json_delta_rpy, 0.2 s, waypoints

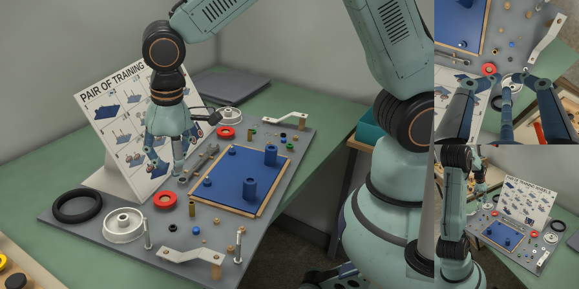R 391 227 180, 0 0 -100, 22 98 0, 21, tips 0 -18 147, 16 9 146, -16 9 146. Base. Camera 35 789 644, 35 -77 -53, -91 -42 0

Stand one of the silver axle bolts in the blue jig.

{"arm": {"position": {"x": 10.0, "y": 33.6, "z": -8.1}, "rotation": {"roll": 0.4, "pitch": -0.3, "yaw": -1.0}, "thumb": {"thumb_x": 0.0, "thumb_y": -0.2, "thumb_z": -0.4}, "index": {"index_x": -0.2, "index_y": 0.5, "index_z": 0.2}, "middle": {"middle_x": 0.2, "middle_y": 0.5, "middle_z": 0.2}}, "base": {"forward": -0.1, "left": 0.2, "turn_left": 0.0}}
